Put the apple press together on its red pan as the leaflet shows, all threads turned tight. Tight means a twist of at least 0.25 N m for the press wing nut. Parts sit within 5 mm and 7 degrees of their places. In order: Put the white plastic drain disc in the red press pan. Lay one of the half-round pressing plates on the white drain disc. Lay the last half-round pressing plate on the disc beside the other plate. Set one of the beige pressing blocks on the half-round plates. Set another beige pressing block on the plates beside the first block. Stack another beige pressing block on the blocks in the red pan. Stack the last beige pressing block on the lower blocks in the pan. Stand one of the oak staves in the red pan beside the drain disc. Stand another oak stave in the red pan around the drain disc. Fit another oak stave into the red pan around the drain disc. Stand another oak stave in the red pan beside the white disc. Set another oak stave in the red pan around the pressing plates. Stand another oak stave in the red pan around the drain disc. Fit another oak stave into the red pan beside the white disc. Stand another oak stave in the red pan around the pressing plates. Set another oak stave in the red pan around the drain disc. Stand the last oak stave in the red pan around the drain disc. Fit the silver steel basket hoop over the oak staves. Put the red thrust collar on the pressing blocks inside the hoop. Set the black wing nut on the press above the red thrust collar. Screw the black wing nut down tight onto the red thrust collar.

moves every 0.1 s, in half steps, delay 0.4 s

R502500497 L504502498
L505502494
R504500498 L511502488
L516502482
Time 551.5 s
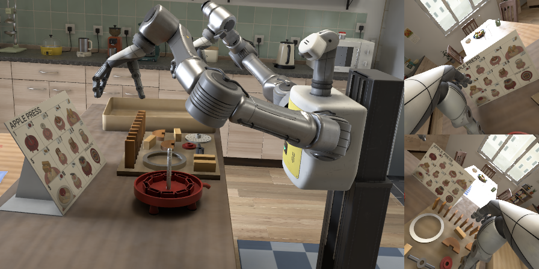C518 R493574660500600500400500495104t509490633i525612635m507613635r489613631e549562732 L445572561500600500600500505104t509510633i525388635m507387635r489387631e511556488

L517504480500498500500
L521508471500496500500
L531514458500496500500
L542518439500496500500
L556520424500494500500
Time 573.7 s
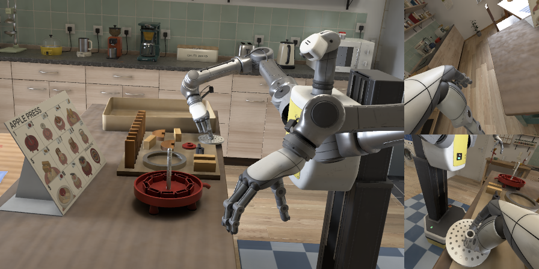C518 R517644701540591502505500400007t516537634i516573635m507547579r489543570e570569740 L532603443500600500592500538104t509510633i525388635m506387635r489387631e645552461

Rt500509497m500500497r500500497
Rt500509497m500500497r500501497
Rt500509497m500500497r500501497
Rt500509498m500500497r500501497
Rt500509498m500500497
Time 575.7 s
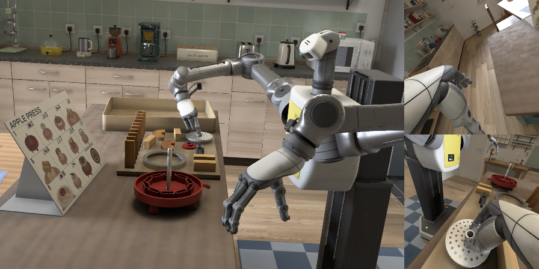C518 R504641698540591502505500400007t516537634i517572635m507548570r489546562e560575739 L532603443500600500592500538104t509510633i525388635m506387635r489387631e645552461

R498464476500502500500t500514495
R495458456t500514495
R490460430500504500500t500514496e474492491
R488464409500504500500t500513496
R486464395500506500500t500513496
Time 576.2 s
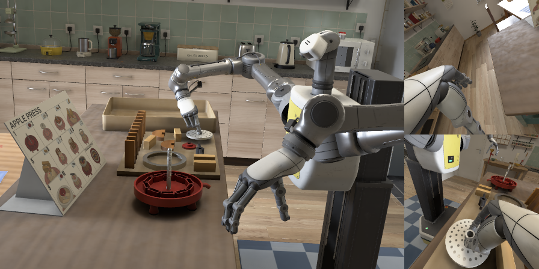C518 R504637696540591502504500400006t516537634i516571635m507548568r489546561e561574739 L532603443500600500592500538104t509510633i525388635m506387635r489387631e645552461

R485466389500506500500t500514496
R485468389498506499500t500514496
R485468389497506500500t500514495
R483468388499506502500t500514495
R484468386499506502500t500514495i502486496e437498468
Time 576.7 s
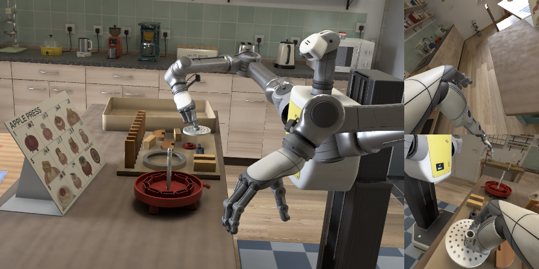C518 R500627673541591501501501400006t516537634i517571635m507548568r489546561e553574736 L532603443500600500592500538104t509510633i525388635m506387635r489387631e645552461

R484468386497508500500t500513496
R484468386499508502500t500513496
R483468388499506502500t500513496
R483468388499506502500t500514496
R484468386497506500500t500514495e428492439
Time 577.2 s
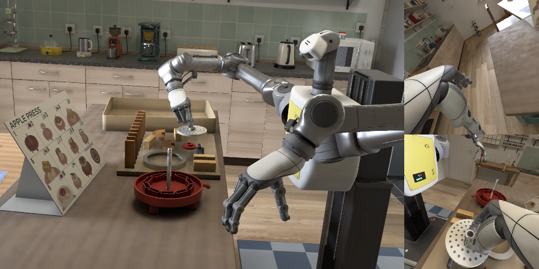C518 R495618645541591499496501400006t516537634i517571635m507548568r489546561e537575729 L532603443500600500592500538104t509510633i525388635m506387635r489387631e645552461

R484468386497506500500t500514495e432486434
R484468386499508502500t499514495e434484428
R483468388499508502500t499513496e436484422
R483468388499506502500t499513496e439480418
R483470388499506502500t499514496e444478414
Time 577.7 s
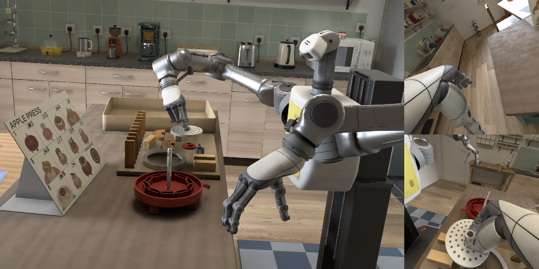C518 R491610616541591497491501400006t516537634i517571635m507548568r489546561e519574714 L532603443500600500592500538104t509510633i525388635m506387635r489387631e645552461

R483470388499506502500t499514495e449476410
R483468388498508503500t499514495
R485468389t499514495
R484474394499506502500t499514496
R486490408499506502500t499514496
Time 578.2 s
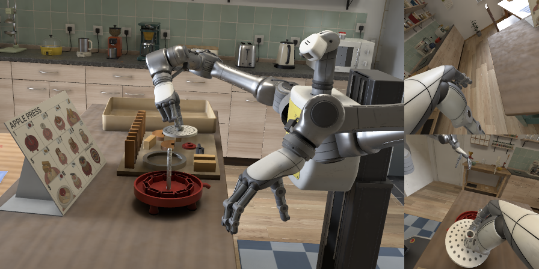C518 R486601588541591495487501401006t516537634i517571635m507548568r489546561e504569694 L532603443500600500592500538104t509510633i525388635m507387635r489387631e645552462

R489506424t499514496e480492433
R494520451t499514495
R497524473t499514495
R499530492t499514495
R500528497t499514496
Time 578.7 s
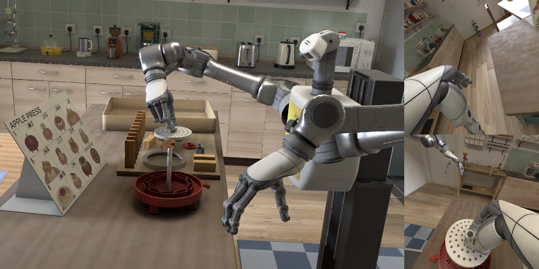C518 R482597563540591494482501402006t516537634i517571635m507548568r489546561e496565672 L532603442500600500592500538104t509510633i525388635m506387635r489387631e645552462

R503518500t499514496
Rt499514496
R503502500500502500500t499514495
Rt499514495
Rt499514495
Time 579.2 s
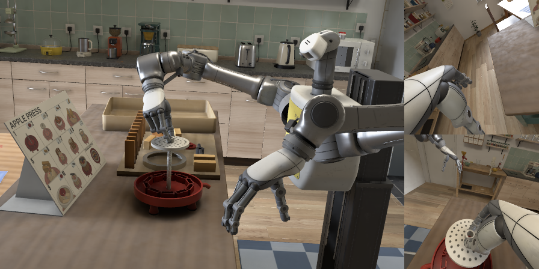C518 R482603559540592493482500402006t516537634i517571635m507548568r489546561e494568670 L532603443500600500592500538104t509510633i525388635m506387635r489387631e646552462

R500500500t499514495
Rt499514495
R502502501t499513496
R502508504t499513496
R500512503500500503500t499514496
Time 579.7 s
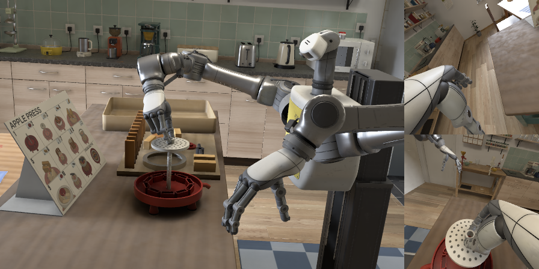C518 R482603559540592493481500402006t516537634i517571635m507548568r489546561e495568670 L532603443500600500592500538104t509510633i525388635m506387635r489387631e646552462

R502514501t499514495
R503514500t499514495
R503514500t499514495
R503514500t499514496
R503514500t499513496
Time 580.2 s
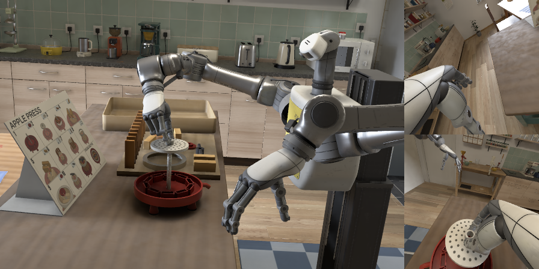C518 R481605560539592493481500402006t516537634i517571635m507548568r489546561e494568671 L532603443500600500592500538104t509510633i525388635m506387635r489387631e646552462

R503512500t498514496
Rt499514495
Rt499514495
Rt498514495
Rt498513496
